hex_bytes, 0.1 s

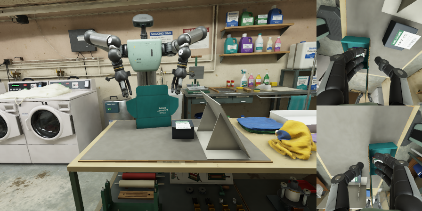R -201 157 959, 20 98 3, -11 -1 99, 26, tips 0 -23 145, 23 21 146, 0 21 146, -23 21 147. L 112 157 992, -21 98 -1, 11 1 -99, 26, tips 0 23 145, 23 -21 146, 0 -21 146, -23 -21 146. Base. Camera 1222, -1 24 97, 100 4 0

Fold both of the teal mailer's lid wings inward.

80A7F67F6800800800CAB8008008008008008008008008008008008007E67FB800800800800CB6800800800800800800800800800800800800800800800
